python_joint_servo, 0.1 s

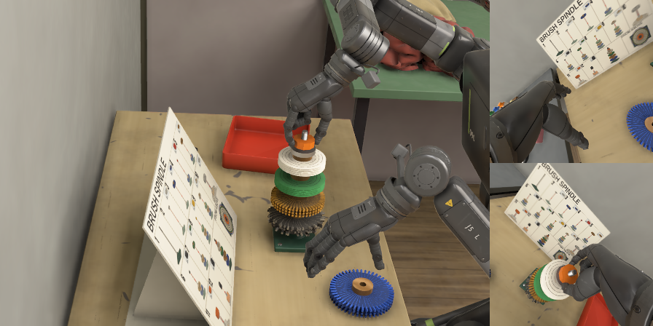R joints 126 10 -92 97 -100 82 -99, 489 71 238, 0 -1 -100, 99 15 0, 21, tips 15 23 124, 18 73 125, 6 44 63, -10 42 57, -22 42 52. L joints 41 69 1 118 69 -96 26, 453 400 185, 0 0 -100, -100 0 0, 96, tips 15 12 123, 21 -106 124, 4 -106 125, -13 -107 122, -28 -104 102. Torso joints 175. Base. Camera 724 1479 1027, -7 -85 -51, -100 5 6
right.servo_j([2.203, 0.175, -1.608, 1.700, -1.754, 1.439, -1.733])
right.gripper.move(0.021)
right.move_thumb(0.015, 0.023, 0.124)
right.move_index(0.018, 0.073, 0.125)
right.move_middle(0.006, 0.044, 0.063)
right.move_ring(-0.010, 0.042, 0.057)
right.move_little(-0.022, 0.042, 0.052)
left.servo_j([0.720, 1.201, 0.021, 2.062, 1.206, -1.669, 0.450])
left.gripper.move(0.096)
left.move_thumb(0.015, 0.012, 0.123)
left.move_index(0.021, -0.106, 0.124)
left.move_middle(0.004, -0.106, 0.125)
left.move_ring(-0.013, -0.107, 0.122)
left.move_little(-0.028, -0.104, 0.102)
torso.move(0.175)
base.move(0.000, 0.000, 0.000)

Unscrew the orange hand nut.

right.servo_j([2.106, 0.289, -1.527, 1.711, -1.686, 1.230, -2.263])
right.gripper.move(0.006)
right.move_thumb(0.021, 0.058, 0.111)
right.move_index(0.020, 0.041, 0.114)
right.move_ring(-0.010, 0.044, 0.056)
right.move_little(-0.022, 0.042, 0.051)
left.servo_j([0.715, 1.203, 0.025, 2.060, 1.207, -1.668, 0.448])
